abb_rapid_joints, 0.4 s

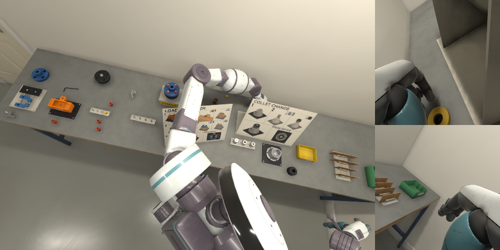R joints 4 65 19 134 24 -81 60, 568 -518 246, 30 -17 -94, 81 -48 35, 119, tips 21 -14 152, 30 130 154, 6 130 155. L joints 99 43 -106 74 106 -33 -24, 845 237 21, 0 0 -100, -71 70 0, 33, tips 23 -21 138, 24 -95 140, 9 -55 93. Torso joints 520. Base. Camera -42 166 1169, 30 21 -93, 78 -62 11
T_ROB_R: MoveAbsJ [4.0,64.7,18.8,133.9,24.4,-80.7,59.6], vmax, fine, tool0;
T_ROB_R: g_MoveTo 119.0;
T_ROB_R: Set_thumb [21.3,-13.5,151.9];
T_ROB_R: Set_index [29.9,129.6,153.6];
T_ROB_R: Set_middle [5.8,130.3,154.5];
T_ROB_L: MoveAbsJ [99.0,43.3,-105.6,73.6,105.6,-32.6,-24.1], vmax, fine, tool0;
T_ROB_L: g_MoveTo 33.1;
T_ROB_L: Set_thumb [23.1,-21.2,137.8];
T_ROB_L: Set_index [23.7,-94.7,139.5];
T_ROB_L: Set_middle [8.8,-54.7,93.0];
Set_torso [519.8];
Set_base [0.0,0.0,0.0];

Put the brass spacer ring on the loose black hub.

T_ROB_R: Set_thumb [21.3,-13.4,152.0];
T_ROB_R: Set_index [30.0,129.5,153.6];
T_ROB_R: Set_middle [5.7,130.2,154.5];
T_ROB_L: MoveAbsJ [98.8,43.1,-105.6,73.4,105.5,-32.4,-24.0], vmax, fine, tool0;
T_ROB_L: Set_thumb [23.1,-21.1,137.7];
T_ROB_L: Set_index [23.6,-94.9,139.6];
T_ROB_L: Set_middle [8.8,-54.7,93.1];
Set_base [0.1,0.0,0.0];
